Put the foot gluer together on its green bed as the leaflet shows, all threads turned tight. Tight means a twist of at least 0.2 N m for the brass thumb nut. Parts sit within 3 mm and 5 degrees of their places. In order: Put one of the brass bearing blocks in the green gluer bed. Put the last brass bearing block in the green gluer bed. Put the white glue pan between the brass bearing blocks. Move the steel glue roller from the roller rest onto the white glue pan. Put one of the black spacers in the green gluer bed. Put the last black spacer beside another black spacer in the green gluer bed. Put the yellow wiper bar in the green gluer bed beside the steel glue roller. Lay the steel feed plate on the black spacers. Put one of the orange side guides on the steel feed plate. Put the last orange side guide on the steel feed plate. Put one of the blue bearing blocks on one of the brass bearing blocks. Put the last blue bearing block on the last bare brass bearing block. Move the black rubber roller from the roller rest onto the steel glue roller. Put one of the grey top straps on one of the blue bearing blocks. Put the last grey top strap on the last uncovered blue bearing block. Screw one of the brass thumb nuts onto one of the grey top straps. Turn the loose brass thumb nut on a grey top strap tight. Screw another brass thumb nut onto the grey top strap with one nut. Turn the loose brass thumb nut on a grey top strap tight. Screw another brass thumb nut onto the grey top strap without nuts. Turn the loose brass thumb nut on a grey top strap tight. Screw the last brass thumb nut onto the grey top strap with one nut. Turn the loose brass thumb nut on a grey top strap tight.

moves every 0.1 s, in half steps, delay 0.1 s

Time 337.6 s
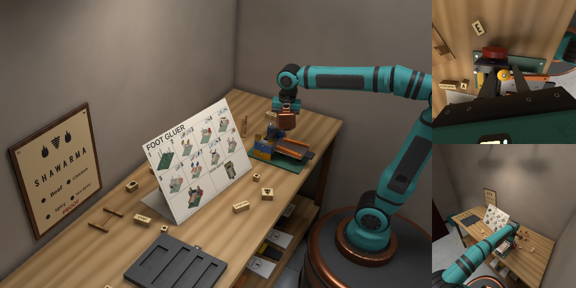C535 R573751633500600500600500491036

R502498498500382498500
R502498500500418500500
hold
R502498500500490500500
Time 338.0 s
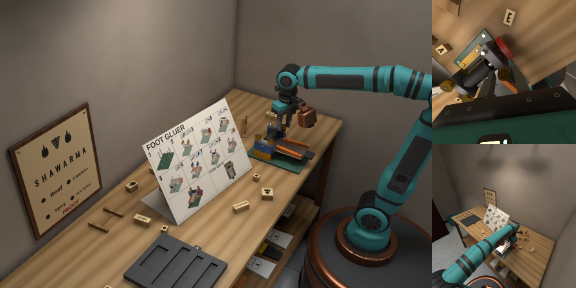C535 R573751633500600500581500558036

hold
hold
R500498498500500500478
hold
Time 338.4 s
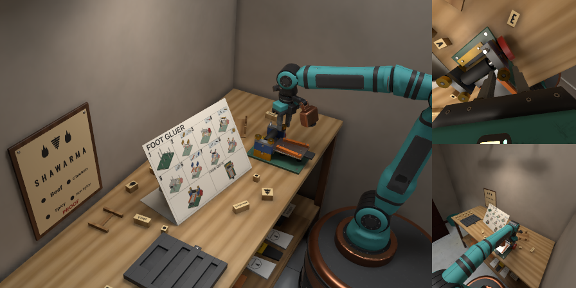C535 R573751634500600500579500562036

hold
hold
R502498498500508500500
R502498498500544500500
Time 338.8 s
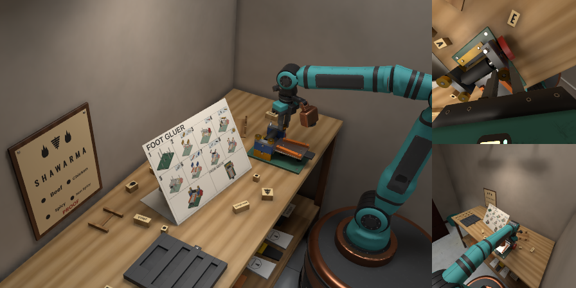C535 R573751633500600500578500562024

R502498498500586500500
R502498498500614500500
R502498498500622500500
R502498498500624500500
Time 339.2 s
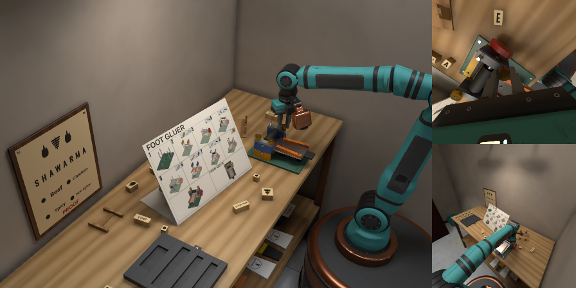C535 R573751633500600500597500523024

R502498498500624500500
R502498498500624500500
R502498498500624500500
R502498498500624500500
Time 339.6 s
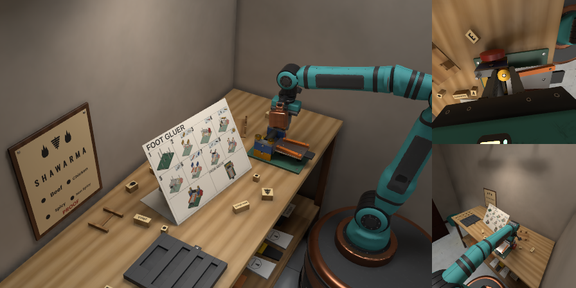C535 R573751633500600500586500448024

R500498498500624500500
R500498498500626500500
R500498498500626500500
R500498498500624500500
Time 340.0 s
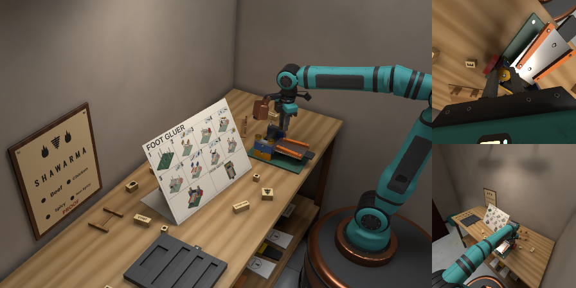C535 R573751633500600500524500403024

R500496500500624500500
R500496500500624500500
R500496500500624500500
R502496500500624500500
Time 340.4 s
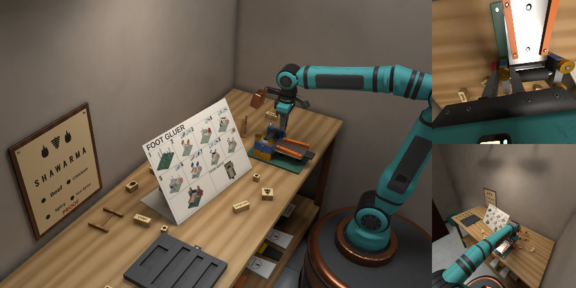C535 R573751633500600500448500414024

R502496500502626500500
R502496500502626500500
R502496500502624500500
R502496500500624500500
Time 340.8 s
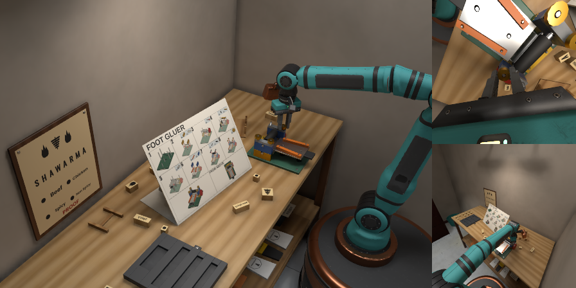C535 R573751633500600500403500476024

R502496500500624500500
R502496500500624500500
R502496500500624500500
R502496500500624500500
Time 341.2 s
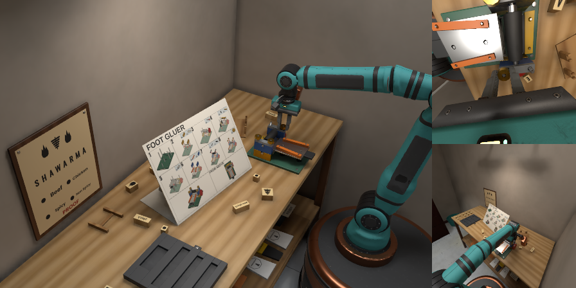C535 R573751633500600500414500552024

R502496500500626500500
R502496500500626500500
R502496500500618500500
R502496500500580500500
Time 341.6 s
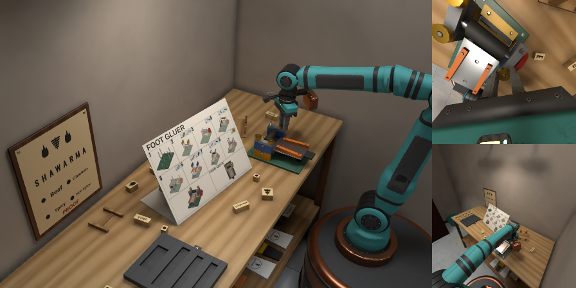C535 R573751633500600500476500597024

R502496498500540500500
hold
hold
hold
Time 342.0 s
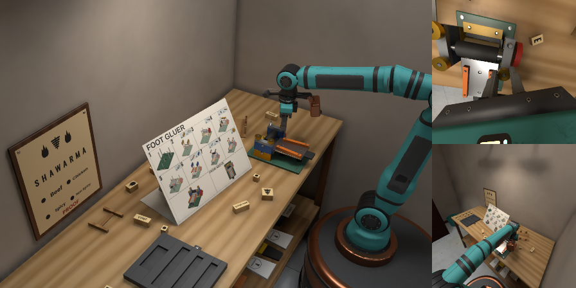C535 R573751633500600500512500599024

R502496500500500500512
hold
hold
hold
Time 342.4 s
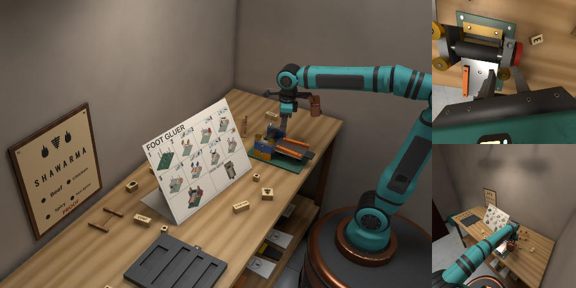C535 R573751633500600500512500599036

R502498498500492500500
R502498498500456500500
R502498498500414500500
R500498498500386500500
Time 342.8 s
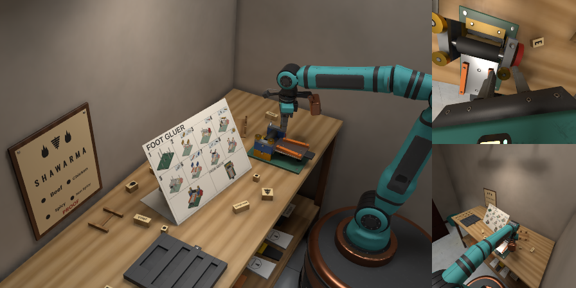C535 R573751633500600500497500600036

R500498500500378500500
R502498500500376500500
R502498500502376500500
R502498498502374500500
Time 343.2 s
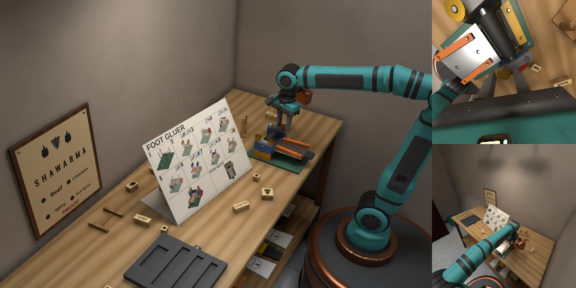C535 R573751634500600500429501570036

R502498498500374500500
R502498498500376500500
R502498500500376502500
R502498498500376502500
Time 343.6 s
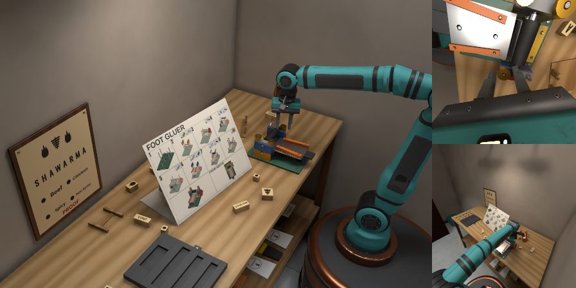C535 R573751633501600500400501499036

R502498498500376500500
R500498498500376500500
R500498500500376500500
R502498500500376502500
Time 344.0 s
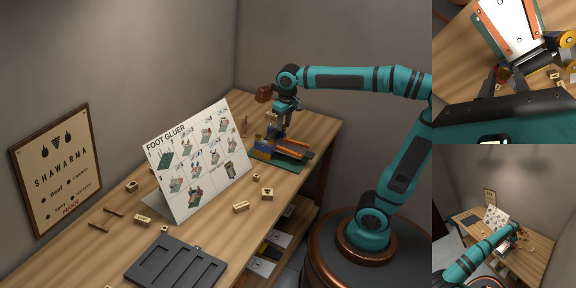C535 R573751633501600500430501429036

R502498500500376500500
R502498498500376500500
R502498498500376500500
R502498500500376500500
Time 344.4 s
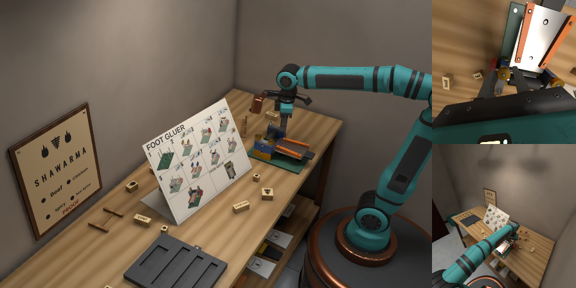C535 R573751633500600501511501401036

R502498500500374500500
R502498500498374500500
R502498498498376500500
R502498498500376500500
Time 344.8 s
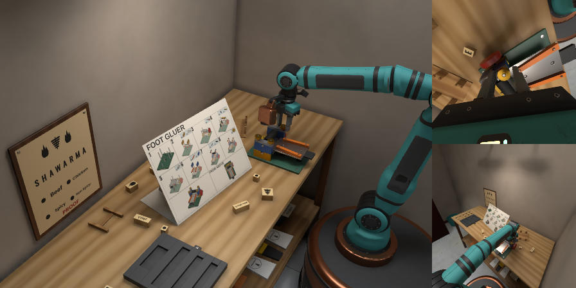C535 R573751633500600500572500430036

R500498498500376500500
R500498500500376500500
R500498500500376498500
R502498500500376498500
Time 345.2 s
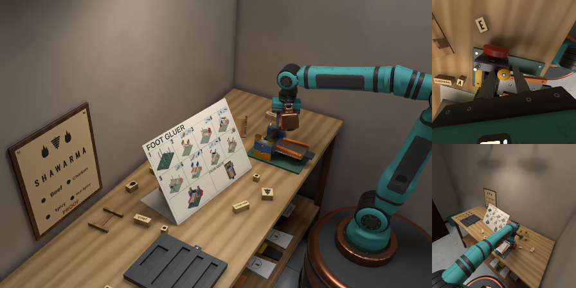C535 R573751633500600500600500501036

R502498498500382498500
R502498498500418500500
R502498498500460500500
R502498500
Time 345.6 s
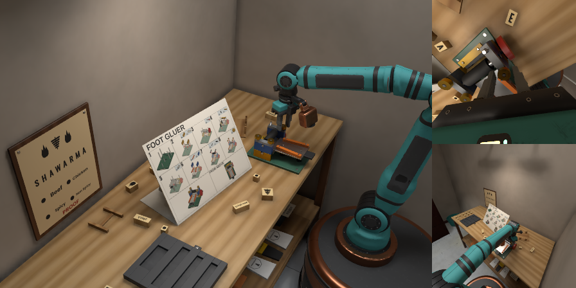C535 R573751633500600500580500560036

hold
hold
R502498498500500500478
hold
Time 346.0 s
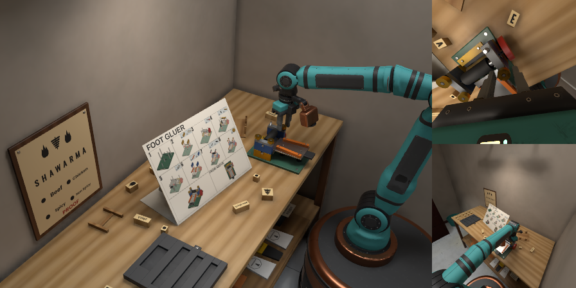C535 R573751633500600500579500562036

hold
hold
R502498500500508500500
R502498500500544500500
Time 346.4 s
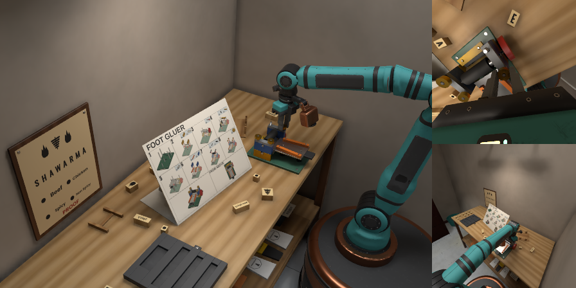C535 R573751633500600500579500562024

R502498500500582500500
R502498500500610500500
R502498500500618500500
R502498500500620500500
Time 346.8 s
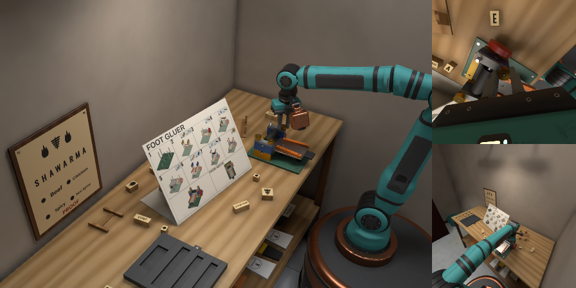C535 R573751633500600500600500506024

R502498500500622500500
R502498500500622500500
R502498500500622500500
R502498500500620500500
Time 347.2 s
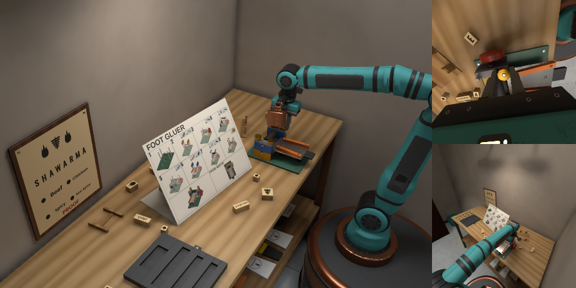C535 R573751633500600500582500443024

R502498500500620500500
R502498500500620500500
R502498500500622500500
R502498498500622500500
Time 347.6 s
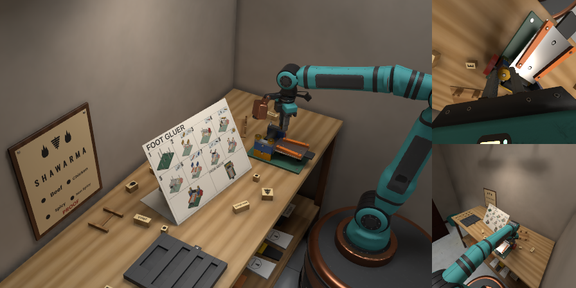C535 R573751633500600500520500402024

R502498498500622500500
R502496498500620500500
R502496500500620500500
R502496500500620500500
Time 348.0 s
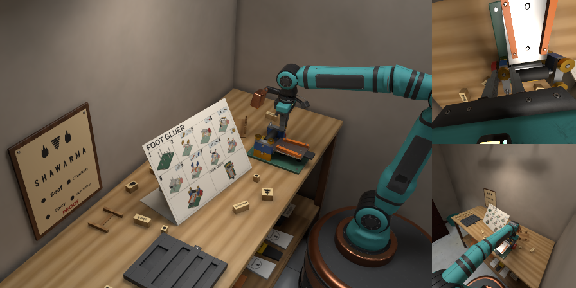C535 R573751633500600500439500421024

R502496498500622500500
R502496498500622500500
R502496498500622500500
R502496498500620500500
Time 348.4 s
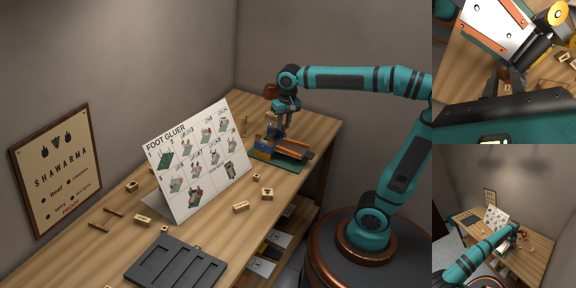C535 R573751633500600500403500476024

R502496498500618500500
R502496498500602500500
R502496498500584500500
R502496498500564500500
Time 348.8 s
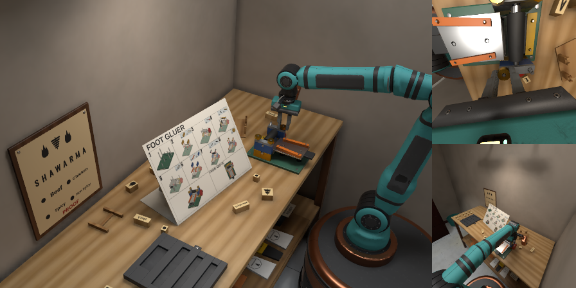C535 R573751633500600500413500549024

R502496498500550500500
R502496500500530500500
hold
R502496500500506500500
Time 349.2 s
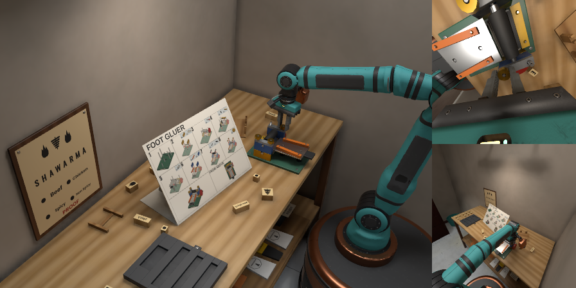C535 R573751633500600500425500566025

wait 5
R502494498
hold
hold
R502494500500514500500
R502494500500526500500
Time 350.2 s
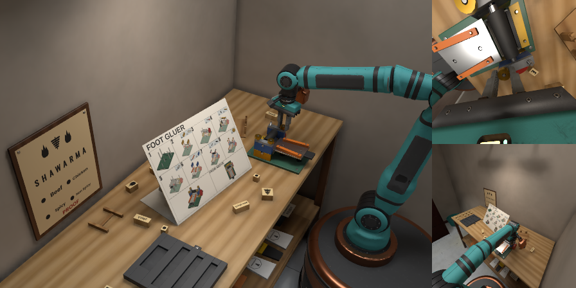C535 R573751633500600500427500568025

R502494500500534500500
R502494498500536500500
R502496498500536500500
R502496498500536500500
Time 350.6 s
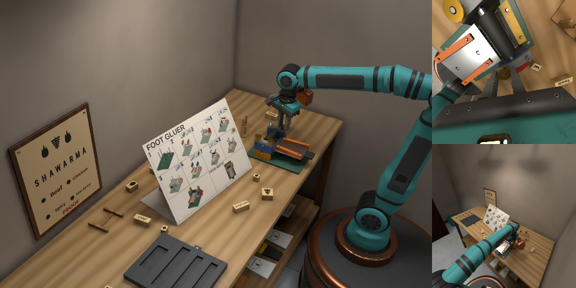C535 R573751633500600500440500580026

R502496498500534500500
R502496498500534500500
R502496498500534500500
R502498498500534500500
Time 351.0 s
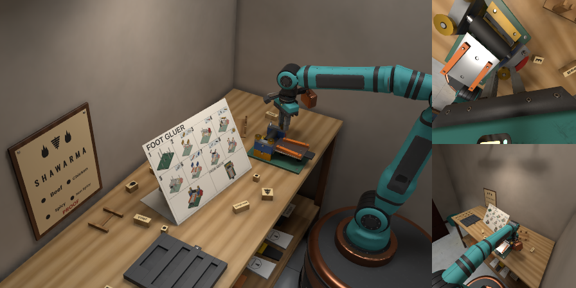C535 R573751633500600500459500591026

R502498498500534500500
R502498498500534500500
R502498498498534500500
R500498498498534500500
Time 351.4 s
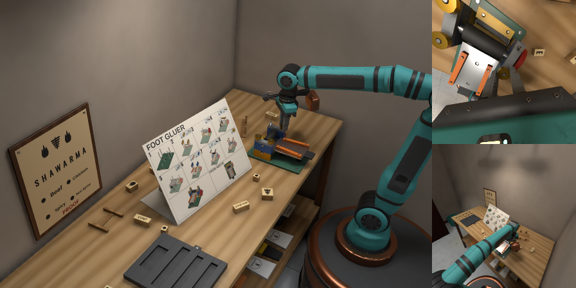C535 R573751633500600501479499598025

R500498498500534500500
R500498500500534500500
R502498500500536500500
R502498500500534500500
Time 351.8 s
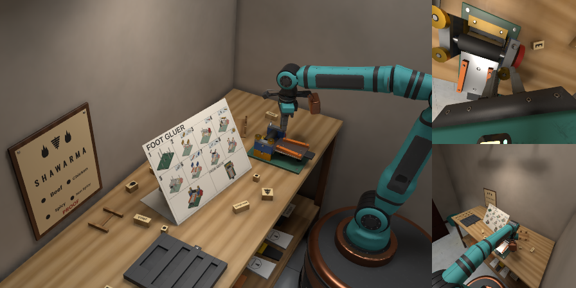C535 R573751633500600500500500600025

R502498498500524500500
hold
hold
hold
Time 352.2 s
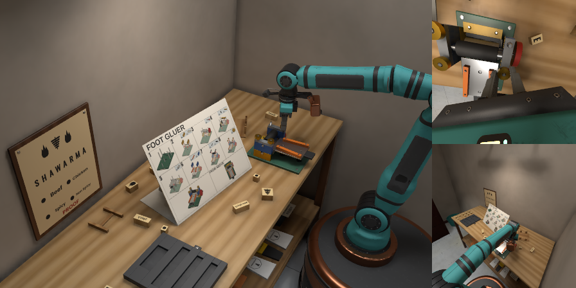C535 R573751633500600500513500599026

R502498498500500500510
hold
hold
hold
R500498500500494500500
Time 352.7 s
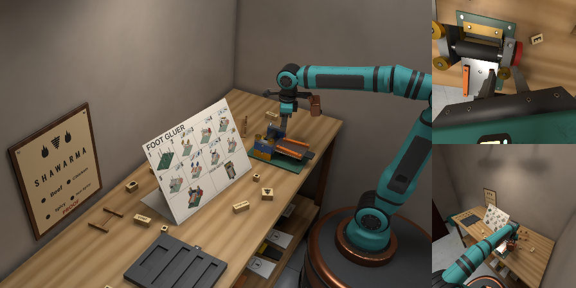C535 R573751633500600500513500599036

R500498500500458500500
R502498500500416500500
R502498500500386500500
R502498498500378500500
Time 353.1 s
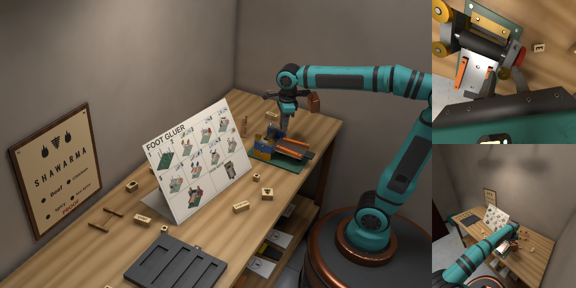C535 R573751633500600500480500598036

R502498498500376500500
R502498498500376500500
R502498500500374500500
R502498500500374502500
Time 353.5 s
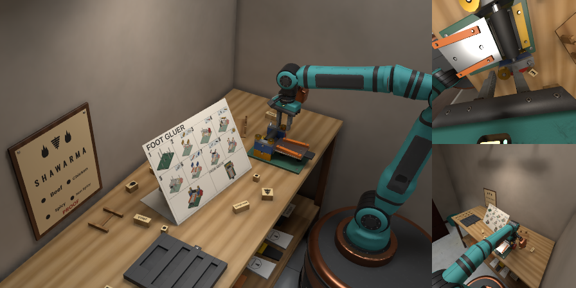C535 R573751633501600500417501556036

R502498498500376502500
R502498498500384502500
R500498498502420500500
R500498500502460500500
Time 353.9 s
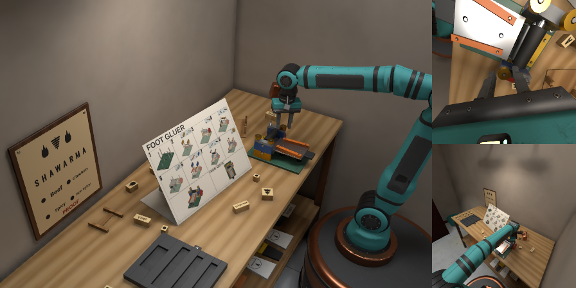C535 R573751633500600500401500484036

hold
hold
hold
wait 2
R502498498
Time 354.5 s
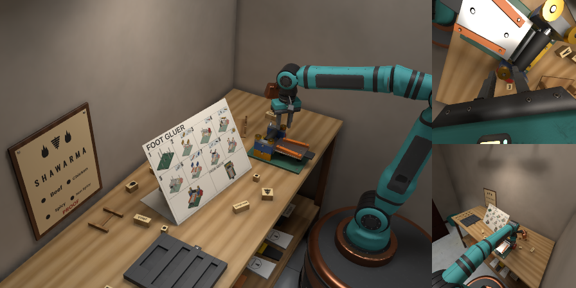C535 R573751633500600501403500474036

R502500498
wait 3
R502498498500500500479
hold
hold
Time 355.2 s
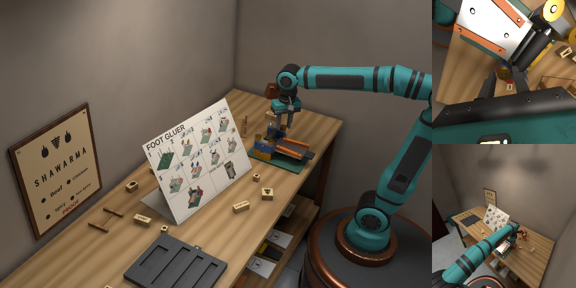C535 R573751633500600501403500474026

hold
R502498498500502500500
R502498498500512500500
R502498500500524500500
R502498500500532500500
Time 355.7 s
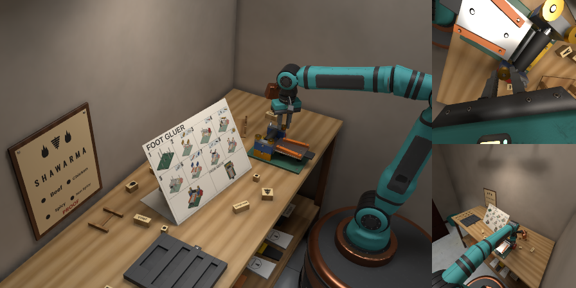C535 R573751633500600501403500476025

R502498500500534500500
R502498498500534500500
R502498498500534500500
R502498500500536500500
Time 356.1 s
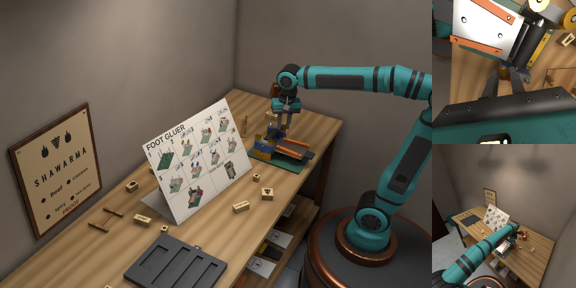C535 R573751633500600500400500496025

R502498500500534500500
R502498500500528500500
R502498498500520500500
R502498498500516500500
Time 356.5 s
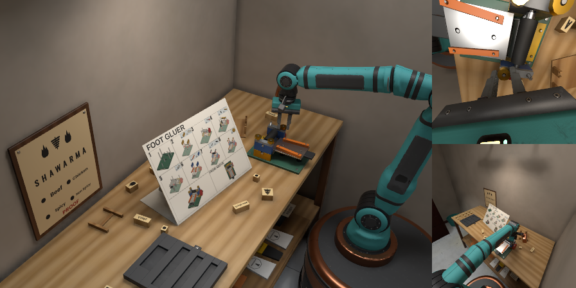C535 R573751633500600500401500516026

R502498498500514500500
R502498500500512500500
R502498500500514500500
R502498500500520500500
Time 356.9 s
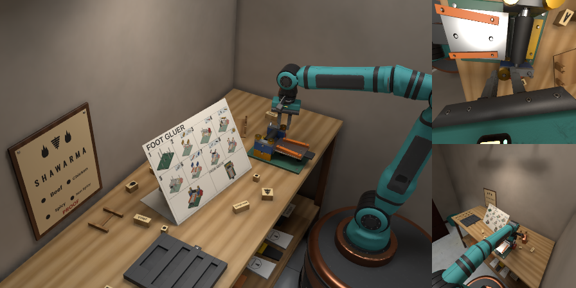C535 R573751633500600500403500524026

R502498500500528500500
R502498498500532500500
R502498498500534500500
R502498498500536500500
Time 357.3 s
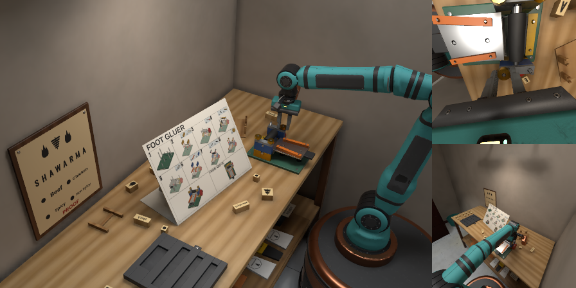C535 R573751633500600500408500538026

R502498500500536500500
R502498498500534500500
R502498498500534500500
R502498498500534500500
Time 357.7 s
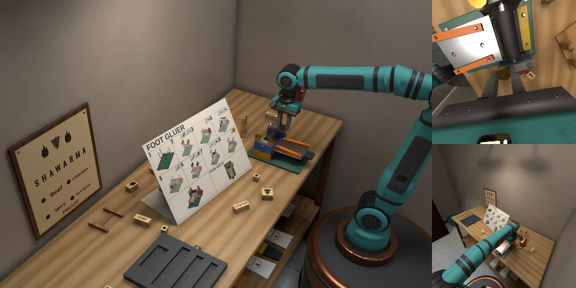C535 R573751633500600500418500558025

R502498500500534500500
R502498500500536500500
R502498500500534500500
R502498498500528500500
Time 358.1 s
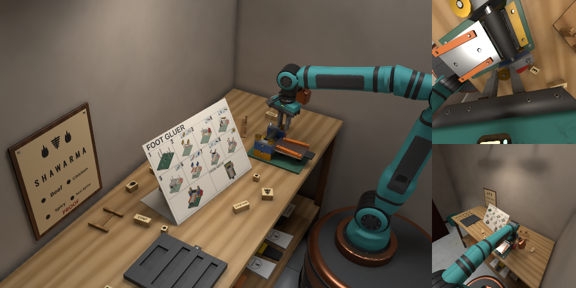C535 R573751633500600500432500573025

R502498498500520500500
R502498498500514500500
R502498498500512500500
R502498498500514500500
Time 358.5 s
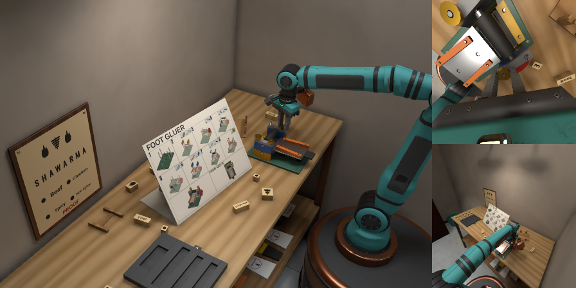C535 R573751633500600500443500582026

R502498498500514500500
R502498498500520500500
R502498498500528500500
R502498498498534500500
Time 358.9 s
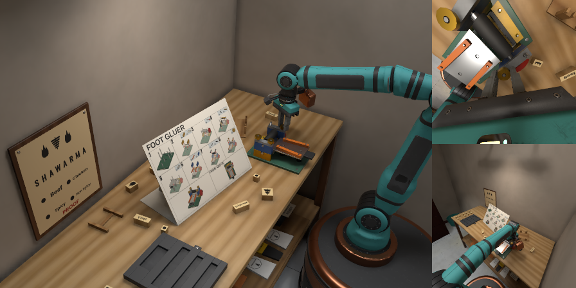C535 R573751633500600501450499587026

R502498498498536500500
R502498498500536500500
R502498498500534500500
R502498498500534500500
